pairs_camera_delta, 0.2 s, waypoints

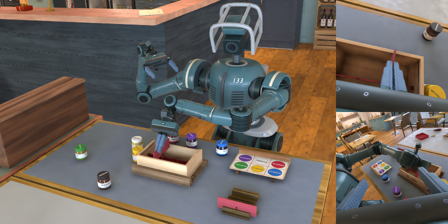R -15 -183 1701, 48 61 -63, -88 29 -38, 110. L -39 154 1516, -28 92 -27, -89 -14 44, 2. Base. Camera 840, -5 -92 -40

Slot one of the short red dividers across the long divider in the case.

R: position x=+0 y=+0 z=+0 | L: position x=+2 y=+14 z=+7 rotation rx=+0.0 ry=+0.0 rz=+0.1 grip=-2 | base forward=+0 left=+0 turn_left=+0.0
